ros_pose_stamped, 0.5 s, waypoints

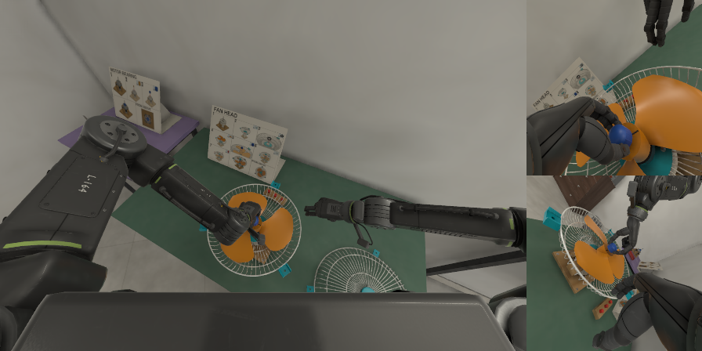R 368 -193 212, 29 2 -96, 25 96 10, 64, tips 13 1 105, 19 77 106, 6 78 106, -8 34 56, -18 33 50. L 362 32 191, 0 0 -100, -94 35 0, 23, tips 14 -19 105, 20 -56 105, 5 -54 105, -8 -36 47, -18 -35 43. Base. Head 0 54. Camera 126 -2 790, 58 0 -81, 0 -100 0
right_pose: {position: {x: 0.3679, y: -0.1928, z: 0.2124}, orientation: {x: 0.131, y: 0.980, z: 0.030, w: 0.144}}
right_gripper: {position: 0.0640}
right_thumb: {thumb_x: 0.0127, thumb_y: 0.0011, thumb_z: 0.1045}
right_index: {index_x: 0.0195, index_y: 0.0772, index_z: 0.1055}
right_middle: {middle_x: 0.0057, middle_y: 0.0781, middle_z: 0.1056}
right_ring: {ring_x: -0.0080, ring_y: 0.0339, ring_z: 0.0555}
right_little: {little_x: -0.0177, little_y: 0.0330, little_z: 0.0501}
left_pose: {position: {x: 0.3615, y: 0.0323, z: 0.1909}, orientation: {x: -0.572, y: 0.820, z: 0.001, w: 0.000}}
left_gripper: {position: 0.0234}
left_thumb: {thumb_x: 0.0138, thumb_y: -0.0189, thumb_z: 0.1048}
left_index: {index_x: 0.0203, index_y: -0.0555, index_z: 0.1054}
left_middle: {middle_x: 0.0048, middle_y: -0.0543, middle_z: 0.1050}
left_ring: {ring_x: -0.0081, ring_y: -0.0363, ring_z: 0.0468}
left_little: {little_x: -0.0182, little_y: -0.0350, little_z: 0.0425}
base: {forward: 0.0000, left: 0.0000, turn_left: 0.000}
head: {pan: 0.001, tilt: 0.949}

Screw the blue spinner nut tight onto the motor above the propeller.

right_pose: {position: {x: 0.3677, y: -0.1913, z: 0.2128}, orientation: {x: 0.131, y: 0.980, z: 0.029, w: 0.144}}
right_thumb: {thumb_x: 0.0126, thumb_y: 0.0012, thumb_z: 0.1045}
right_index: {index_x: 0.0195, index_y: 0.0773, index_z: 0.1055}
right_middle: {middle_x: 0.0056, middle_y: 0.0790, middle_z: 0.1056}
right_ring: {ring_x: -0.0080, ring_y: 0.0339, ring_z: 0.0556}
right_little: {little_x: -0.0176, little_y: 0.0331, little_z: 0.0501}
left_pose: {position: {x: 0.3617, y: 0.0308, z: 0.1896}, orientation: {x: -0.120, y: 0.992, z: -0.028, w: -0.007}}
left_gripper: {position: 0.0087}
left_thumb: {thumb_x: 0.0163, thumb_y: -0.0472, thumb_z: 0.0955}
left_index: {index_x: 0.0179, index_y: -0.0411, index_z: 0.1006}
left_middle: {middle_x: 0.0046, middle_y: -0.0426, middle_z: 0.1004}
left_ring: {ring_x: -0.0083, ring_y: -0.0361, ring_z: 0.0466}
left_little: {little_x: -0.0179, little_y: -0.0350, little_z: 0.0425}
base: {forward: 0.0001, left: -0.0002, turn_left: 0.000}
head: {pan: 0.004, tilt: 0.950}
